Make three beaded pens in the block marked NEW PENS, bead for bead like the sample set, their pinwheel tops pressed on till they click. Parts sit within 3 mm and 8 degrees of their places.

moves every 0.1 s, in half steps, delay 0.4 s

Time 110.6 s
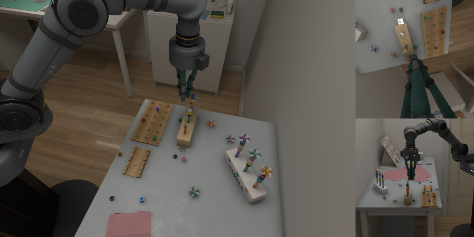C550 R508618376500600500404500473014e453539354

hold
R504512504500502500500
R507522507500504500500
R506522506500504500500
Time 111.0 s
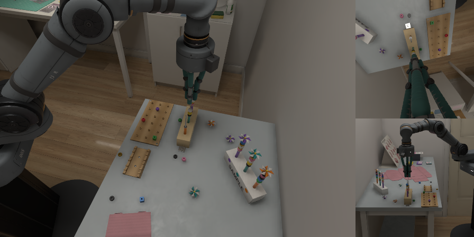C550 R512615371500600500404500473014e455541352

R501516501
R500512500
R500512500
R497522500
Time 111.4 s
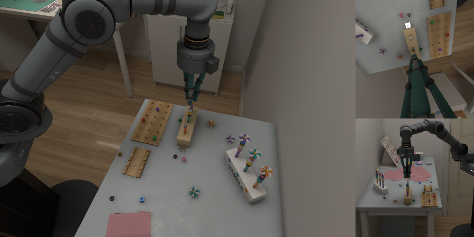C550 R512618372500600500403500474014e456542352

R493530499
R496526499
R499516499
R500508500
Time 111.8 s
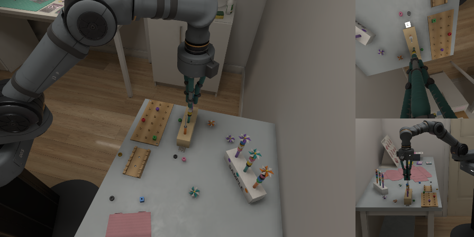C550 R512622372500600500403500475014e457542352

R500502500
hold
hold
R500500500500500500512
